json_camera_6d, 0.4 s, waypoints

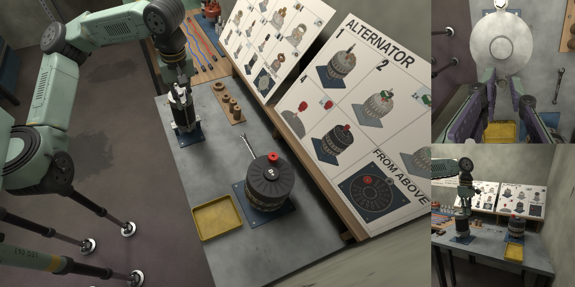R -98 -132 668, 4 57 82, 94 -30 16, 19. Base. Camera 679, -4 -57 -82
{"arm": {"position": [-0.098, -0.132, 0.668], "rotation": [-0.343, -0.767, 0.542, 0.938, -0.304, 0.164], "gripper": 0.019}, "base": [0.000, 0.000, 0.000]}

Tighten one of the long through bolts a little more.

{"arm": {"position": [-0.104, -0.154, 0.660], "rotation": [-0.370, -0.758, 0.537, 0.928, -0.326, 0.179], "gripper": 0.019}, "base": [0.000, 0.000, 0.000]}
